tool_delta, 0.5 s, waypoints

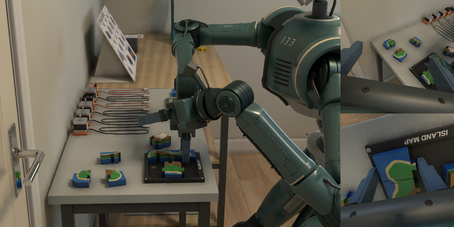R 45 648 1388, -1 100 0, 4 0 -100, 65. L -19 427 1115, -72 40 57, 65 10 76, 110. Base. Camera 673, 0 35 94, 100 0 0

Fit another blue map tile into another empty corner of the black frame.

R493503479501502509500 L500500500501501500500 B500500500
